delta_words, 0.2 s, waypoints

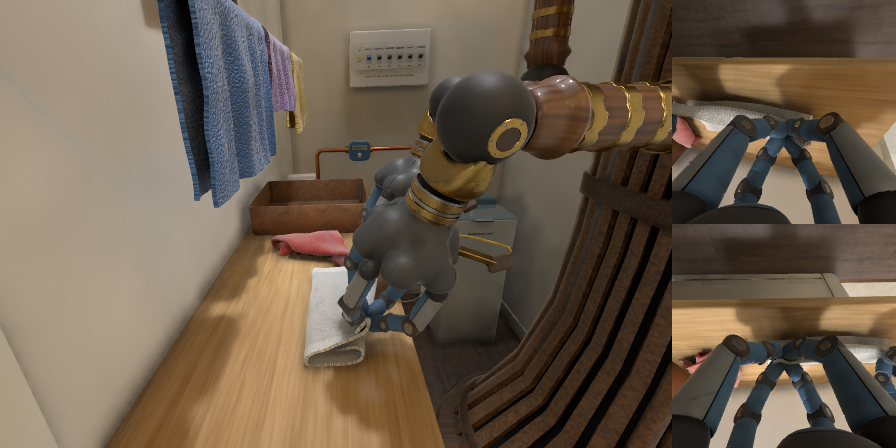R 69 276 562, -44 90 -5, -63 -35 -70, 9, tips 0 -16 176, 13 -3 174, -1 13 175, -12 1 174. L 34 283 386, -34 91 25, 59 41 -69, 5, tips 0 14 177, 8 2 174, 0 -10 175, -13 -3 176. Base. Camera 1202, -1 36 93, 100 3 0

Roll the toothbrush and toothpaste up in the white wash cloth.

R right 8 down 5 tipleft 1 close 9t500507496i492503495m501490495r508499496 L right 6 down 3 tipnear 1 ccw 1 tipleft 1 close 5t500493496i493498496m500509494r511503493 B500500500
